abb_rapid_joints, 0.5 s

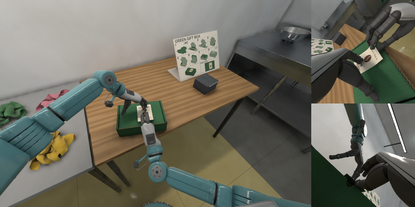R joints 17 12 -62 91 81 59 -78, 488 -14 888, 94 2 -34, 34 9 94, 21, tips 15 29 125, 22 65 125, 4 64 125. L joints 69 15 -63 66 76 -69 -38, 558 38 878, -2 11 -99, -20 97 11, 96, tips 15 12 123, 21 -105 125, 6 -104 126. Torso joints 304. Base. Head -8 47. Camera 147 -12 1360, 68 -10 -73, -15 -99 0
T_ROB_R: MoveAbsJ [16.8,11.8,-61.7,91.0,81.3,59.4,-78.2], vmax, fine, tool0;
T_ROB_R: g_MoveTo 20.9;
T_ROB_R: Set_thumb [14.7,28.6,124.8];
T_ROB_R: Set_index [21.6,64.7,125.0];
T_ROB_R: Set_middle [4.2,64.4,125.4];
T_ROB_L: MoveAbsJ [69.5,15.1,-63.1,65.8,76.1,-69.5,-38.1], vmax, fine, tool0;
T_ROB_L: g_MoveTo 96.0;
T_ROB_L: Set_thumb [14.7,11.9,122.6];
T_ROB_L: Set_index [21.5,-104.9,124.5];
T_ROB_L: Set_middle [5.9,-104.5,125.6];
Set_torso [304.3];
Set_base [0.0,0.0,0.0];
Set_head [-8.5,47.0];

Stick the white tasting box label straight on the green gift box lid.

T_ROB_R: MoveAbsJ [15.8,12.1,-62.0,92.1,80.8,59.8,-78.7], vmax, fine, tool0;
T_ROB_R: g_MoveTo 21.0;
T_ROB_R: Set_thumb [14.9,28.5,124.5];
T_ROB_R: Set_index [21.6,64.8,124.9];
T_ROB_R: Set_middle [4.2,64.3,125.5];
T_ROB_L: MoveAbsJ [69.7,14.4,-63.9,64.2,75.5,-70.1,-38.0], vmax, fine, tool0;
T_ROB_L: Set_thumb [14.8,12.0,122.6];
T_ROB_L: Set_index [20.9,-105.5,123.6];
T_ROB_L: Set_middle [1.9,-103.8,126.4];
Set_base [0.1,0.1,0.0];
